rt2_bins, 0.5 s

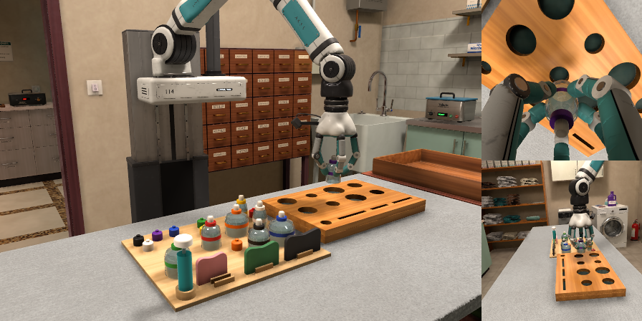R 576 261 128, 1 0 -100, 4 100 0, 33, tips 0 -24 146, 23 -7 146, 15 20 146, -15 20 146, -23 -8 146. Base. Camera 1358 -375 382, -88 42 -23, 43 90 -1

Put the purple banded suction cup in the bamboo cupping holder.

0 120 223 124 128 128 128 226 128 129 127 128 128 128 128 128 128 128 129 128 128 127 128 128 128 128
